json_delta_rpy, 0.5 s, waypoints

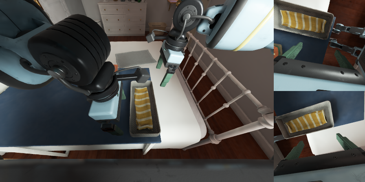R 523 -106 961, -2 15 -99, 100 0 -2, 110. L 340 51 960, 3 -14 -99, -100 -2 -3, 110. Base. Head 0 52. Camera 213 0 1232, 62 0 -78, 0 -100 0

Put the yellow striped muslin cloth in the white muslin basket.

{"right": {"position": {"x": -70.0, "y": -50.0, "z": 30.0}, "rotation": {"roll": 5.4, "pitch": -0.8, "yaw": -0.1}}, "left": {"position": {"x": 10.0, "y": 80.0, "z": 30.0}, "rotation": {"roll": -5.8, "pitch": 1.0, "yaw": -0.2}}, "base": {"forward": 0.0, "left": 0.2, "turn_left": 0.0}}
